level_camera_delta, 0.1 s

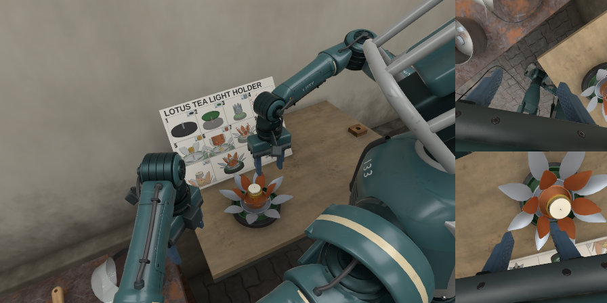R 60 568 586, -1 100 0, -95 -1 -32, 56. L -146 518 331, 0 100 -2, 44 1 90, 84. Base. Camera 1571, -7 64 76, 99 11 0

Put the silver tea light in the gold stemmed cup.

R549490530500500500500 L500500500500500500500 B500500500
